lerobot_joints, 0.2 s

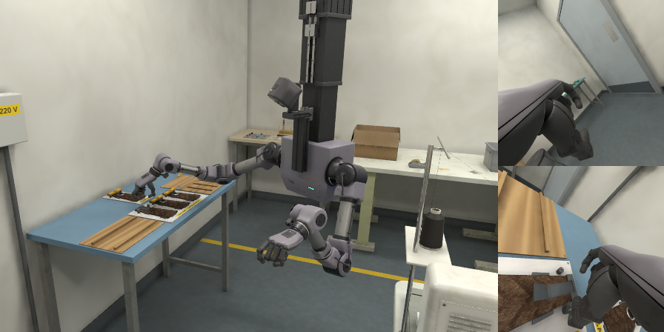R joints 26 57 79 47 -70 0, 537 -672 59, 3 -11 -99, 98 -20 5, 27, tips 15 17 109, 24 76 110, 5 43 74, -11 40 66, -27 37 60. L joints 18 11 131 8 -83 7, 549 301 132, 47 0 -88, -88 0 -47, 23, tips 15 -20 108, 23 -72 109, 5 -44 74, -11 -40 66, -27 -37 60. Torso joints 318. Base. Camera 1279 1089 773, -61 -74 -28, -78 63 1
{"right_j1.pos": 25.6, "right_j2.pos": 56.6, "right_j3.pos": 79.2, "right_j4.pos": 46.6, "right_j5.pos": -69.7, "right_j6.pos": 0.0, "right_grip.pos": 28, "right_thumb_x.pos": 15.4, "right_thumb_y.pos": 17.2, "right_thumb_z.pos": 108.6, "right_index_x.pos": 23.5, "right_index_y.pos": 75.8, "right_index_z.pos": 110.0, "right_middle_x.pos": 5.0, "right_middle_y.pos": 43.2, "right_middle_z.pos": 74.0, "right_ring_x.pos": -11.3, "right_ring_y.pos": 39.9, "right_ring_z.pos": 66.0, "right_little_x.pos": -27.0, "right_little_y.pos": 37.4, "right_little_z.pos": 59.7, "left_j1.pos": 18.2, "left_j2.pos": 10.9, "left_j3.pos": 130.5, "left_j4.pos": 7.5, "left_j5.pos": -83.2, "left_j6.pos": 7.2, "left_grip.pos": 24, "left_thumb_x.pos": 15.2, "left_thumb_y.pos": -20.0, "left_thumb_z.pos": 108.1, "left_index_x.pos": 23.2, "left_index_y.pos": -72.1, "left_index_z.pos": 109.4, "left_middle_x.pos": 5.0, "left_middle_y.pos": -43.8, "left_middle_z.pos": 74.0, "left_ring_x.pos": -11.3, "left_ring_y.pos": -39.8, "left_ring_z.pos": 66.1, "left_little_x.pos": -27.0, "left_little_y.pos": -37.4, "left_little_z.pos": 59.7, "t1.pos": 318.0, "forward.pos": 0.0, "left.pos": 0.0, "turn_left.pos": 0.0}

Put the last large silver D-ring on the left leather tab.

{"right_j1.pos": 21.6, "right_j2.pos": 58.5, "right_j3.pos": 82.1, "right_j4.pos": 42.1, "right_j5.pos": -69.9, "right_j6.pos": 12.4, "right_grip.pos": 29, "right_thumb_x.pos": 15.5, "right_thumb_y.pos": 17.3, "right_thumb_z.pos": 108.6, "right_index_x.pos": 23.2, "right_index_y.pos": 75.5, "right_index_z.pos": 109.9, "right_middle_x.pos": 5.0, "right_middle_y.pos": 43.2, "right_middle_z.pos": 74.1, "right_ring_x.pos": -11.4, "right_ring_y.pos": 39.9, "right_ring_z.pos": 66.2, "right_little_x.pos": -27.4, "right_little_y.pos": 37.7, "right_little_z.pos": 59.2, "left_j1.pos": 18.2, "left_j2.pos": 10.7, "left_j3.pos": 130.5, "left_j4.pos": 7.4, "left_j5.pos": -83.2, "left_j6.pos": 7.1, "left_grip.pos": 24, "left_thumb_x.pos": 14.9, "left_thumb_y.pos": -20.1, "left_thumb_z.pos": 108.4, "left_index_x.pos": 23.2, "left_index_y.pos": -72.2, "left_index_z.pos": 109.4, "left_middle_x.pos": 5.0, "left_middle_y.pos": -43.8, "left_middle_z.pos": 74.1, "left_ring_x.pos": -11.6, "left_ring_y.pos": -39.8, "left_ring_z.pos": 65.5, "left_little_x.pos": -27.2, "left_little_y.pos": -37.3, "left_little_z.pos": 59.7, "t1.pos": 318.0, "forward.pos": 0.0, "left.pos": 0.0, "turn_left.pos": 0.0}
